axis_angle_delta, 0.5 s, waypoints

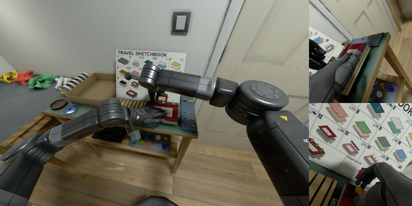R 602 43 878, 0 5 -100, 96 -27 -1, 22, tips 11 29 124, 24 65 125, 5 65 126, -9 40 59, -21 40 54. L 454 55 832, 9 -8 -99, -67 73 -12, 30, tips 56 -104 75, 27 -143 97, 4 -153 102, -18 -145 98, -40 -123 85. Base. Head 4 33. Camera 173 7 1255, 73 6 -68, 7 -100 -1

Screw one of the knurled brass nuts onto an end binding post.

right position: 0.0 0.2 0.0; rotation: 0.50 0.56 0.66 0.1; gripper: 2.3; thumb: 0.3 -0.1 0.0; index: 0.0 0.1 0.0; middle: 0.1 0.0 -0.1; ring: -0.1 0.0 0.6; little: 0.0 -0.1 0.5
left position: -0.2 0.3 -1.1; rotation: 0.64 0.77 0.06 4.1; gripper: 1.5; thumb: 0.0 0.0 0.0; index: 0.0 0.0 0.0; middle: 0.0 2.2 1.8; ring: 0.0 0.1 0.1; little: 0.0 0.1 0.1
base: 0.0 0.0 0.0
